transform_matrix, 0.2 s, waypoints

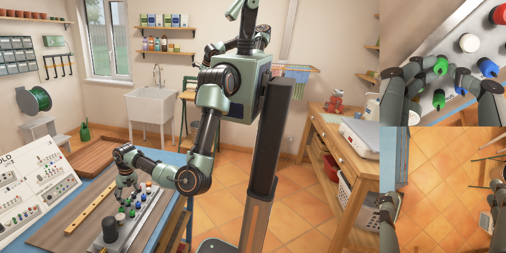R 433 -369 444, 41 -15 -90, 32 -90 29, 126, tips 0 -75 146, 12 74 147, -12 74 147. L 381 374 73, 2 1 -100, -54 -84 -2, 11, tips 0 14 144, 12 -16 146, -12 -12 145. Base. Camera -192 910 745, 43 -81 -39, -88 -48 3
right matrix: 0.854 0.323 0.408 0.433 0.411 -0.900 -0.148 -0.369 0.319 0.294 -0.901 0.444; gripper: 0.126; thumb: 0.000 -0.075 0.146; index: 0.012 0.074 0.147; middle: -0.012 0.074 0.147
left matrix: 0.844 -0.536 0.020 0.381 -0.537 -0.844 0.005 0.374 0.014 -0.015 -1.000 0.073; gripper: 0.011; thumb: 0.000 0.014 0.144; index: 0.012 -0.016 0.146; middle: -0.012 -0.012 0.145
base: 0.000 0.000 0.000

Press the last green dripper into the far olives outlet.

right matrix: 0.854 0.323 0.408 0.431 0.411 -0.899 -0.148 -0.370 0.319 0.295 -0.901 0.444
left matrix: 0.844 -0.536 0.019 0.378 -0.536 -0.844 0.004 0.372 0.014 -0.014 -1.000 0.055; gripper: 0.000; thumb: 0.000 -0.025 0.117; index: 0.012 0.018 0.128; middle: -0.012 0.018 0.128
